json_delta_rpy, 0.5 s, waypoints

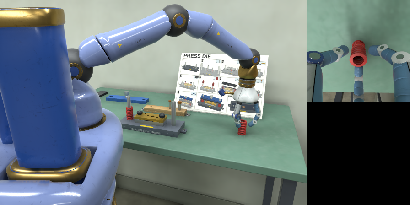R 257 -577 52, -1 0 -100, 63 -77 0, 41, tips 0 -29 147, 25 15 147, -24 14 147. Base. Camera -652 -258 469, 94 3 -34, 3 -100 -3

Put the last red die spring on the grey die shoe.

{"arm": {"position": {"x": -0.2, "y": 0.1, "z": -1.6}, "rotation": {"roll": -0.1, "pitch": 0.0, "yaw": 0.0}, "grip": 0.09, "thumb": {"thumb_x": 0.0, "thumb_y": 8.2, "thumb_z": 0.0}, "index": {"index_x": -6.6, "index_y": -4.4, "index_z": -0.3}, "middle": {"middle_x": 8.4, "middle_y": -4.8, "middle_z": -0.2}}}
